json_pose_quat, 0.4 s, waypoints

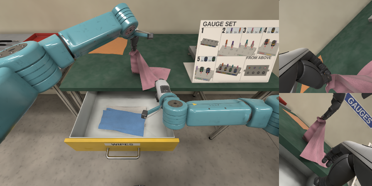R 533 -85 892, 48 0 -88, 88 -1 48, 40, tips 15 19 124, 21 74 125, 4 74 125. L 722 25 1011, 21 -1 -98, -98 5 -21, 0, tips 15 -45 122, 18 -56 125, 3 -52 122. Base. Head 0 49. Camera 166 0 1311, 66 0 -75, 0 -100 0
{"right": {"position": [0.533, -0.085, 0.892], "rotation": [0.173, 0.688, 0.683, 0.177], "gripper": 0.040, "thumb": [0.015, 0.019, 0.124], "index": [0.021, 0.074, 0.125], "middle": [0.004, 0.074, 0.125]}, "left": {"position": [0.722, 0.025, 1.011], "rotation": [0.072, -0.684, 0.722, -0.076], "gripper": 0.000, "thumb": [0.015, -0.045, 0.122], "index": [0.018, -0.056, 0.125], "middle": [0.003, -0.052, 0.122]}, "base": [0.000, 0.000, 0.000], "head": [0.000, 0.850]}

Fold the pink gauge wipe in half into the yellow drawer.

{"right": {"position": [0.529, -0.066, 0.888], "rotation": [0.190, 0.683, 0.678, 0.194], "middle": [0.004, 0.075, 0.125]}, "left": {"position": [0.737, 0.024, 1.012], "rotation": [0.087, -0.682, 0.720, -0.091], "thumb": [0.019, -0.067, 0.111], "index": [0.019, -0.039, 0.118], "middle": [0.004, -0.048, 0.121]}}
